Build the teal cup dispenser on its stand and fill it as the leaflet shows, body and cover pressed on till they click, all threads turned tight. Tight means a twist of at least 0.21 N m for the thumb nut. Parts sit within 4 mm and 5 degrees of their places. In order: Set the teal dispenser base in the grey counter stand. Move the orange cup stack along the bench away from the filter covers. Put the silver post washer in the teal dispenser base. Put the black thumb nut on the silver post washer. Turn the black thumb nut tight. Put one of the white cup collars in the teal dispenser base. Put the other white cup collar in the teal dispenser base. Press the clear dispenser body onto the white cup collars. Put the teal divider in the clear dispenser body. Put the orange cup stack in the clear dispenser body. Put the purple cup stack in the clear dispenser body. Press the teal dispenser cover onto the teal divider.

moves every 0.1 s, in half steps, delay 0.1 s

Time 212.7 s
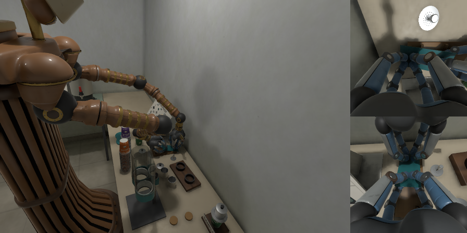C530 R499726511572564527483555418015t500491679i511502680m500525678r474500678e492616424 L521729519495600497459495409014t500517680i516500679m500484679r484500678e439604547

Rr503500499
Rt500507496i489498493m500494497r506500497
Rt500514492i478498486m501484491r516500491
Rt500521487i469498478m501475485r525500485
Rr523499486
hold
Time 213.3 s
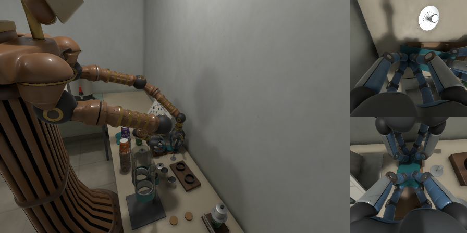C530 R499726511573563527483555418007t500493678i510502679m498519676r481502675e492616424 L521729519495600497459496409013t500516679i516500679m500484679r484500678e439604547

Rm504480487r519496488
hold
hold
Ri469498478 L499492497
Rm505480488 L499484497
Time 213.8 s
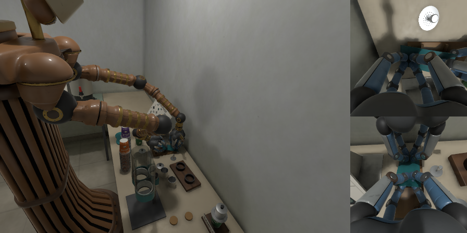C530 R499726511573563527483555418005t500493678i510502679m497518675r483503675e492616425 L521729519495600497459496409013t500516679i516500679m500484679r484500678e439604547

L498474499
R496500498r518495488 L498468499
R498496499m506480487 L498462499
R498490499 L498458499e504478505
R498482499 L498456499e504476505
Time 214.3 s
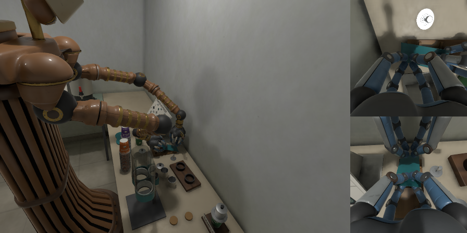C530 R499725511573563527484555418004t500493678i510502679m497517675r483502675e492616425 L521723519495600498459496409013t500516679i516500679m500484679r484500678e438599550

R501476498r518496489 L499456497e505478503
R503468499 L497460496
R504462500r517496490 L498464499
R504460500 L498468499
R503462499m505482489e511474497 L500470500
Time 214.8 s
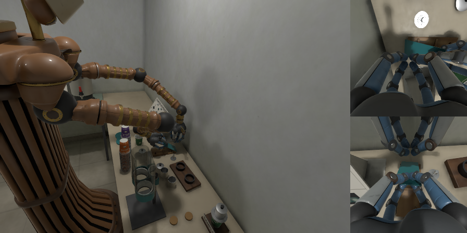C530 R499718512572563527483555418003t500494678i509503679m498516674r485501674e494611423 L521712519495600498459496409013t500516679i516500679m500484679r484500678e438592553

R503466499r515496491e508474502 L499474497
R503472499 L497480496
R503480499m506483489 L497486496
R500488500 L499490497
R498494499
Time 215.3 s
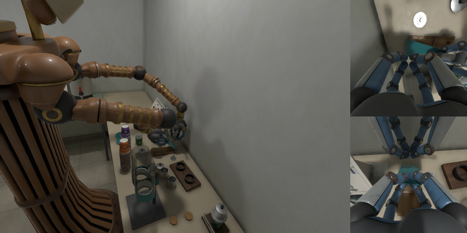C530 R500710512572564527483555418002t500494678i509503679m498516674r485501674e497605423 L521706519495600497459496409013t500516679i516500679m500484679r483500678e437588554

hold
L498498499
hold
R499496497 Lt500503500i503500500m500497500r497500500
R501490489 Lt500509500i509500500m500491500r492500500
R503478477 Lt500513500i514500500m500486500r486500500
R507458458m507483489 Lt500516500i517500501m500483500r483500501
